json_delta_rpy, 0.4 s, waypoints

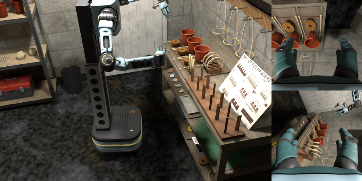R 389 -212 1012, 4 92 -39, 20 37 91, 112, tips 19 -66 131, 19 66 131, -19 66 131, -19 -66 131. L 477 458 1030, 34 6 -94, -17 99 0, 112, tips 19 66 131, 19 -66 131, -19 -66 131, -19 66 131. Base. Camera 338 -1854 1931, -6 81 -59, 100 3 -7

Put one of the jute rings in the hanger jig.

{"right": {"position": {"x": 1.6, "y": -3.1, "z": -1.4}, "rotation": {"roll": 0.3, "pitch": 0.1, "yaw": -0.3}, "thumb": {"thumb_x": 0.0, "thumb_y": 0.2, "thumb_z": 0.1}, "index": {"index_x": 0.0, "index_y": -0.2, "index_z": 0.1}, "middle": {"middle_x": 0.0, "middle_y": -0.2, "middle_z": 0.1}, "ring": {"ring_x": 0.0, "ring_y": 0.2, "ring_z": 0.1}}, "left": {"position": {"x": 1.1, "y": -2.7, "z": 0.6}, "rotation": {"roll": 0.2, "pitch": 0.0, "yaw": 0.0}, "middle": {"middle_x": 0.0, "middle_y": -0.1, "middle_z": 0.0}}, "base": {"forward": 21.9, "left": -54.2, "turn_left": 0.3}}
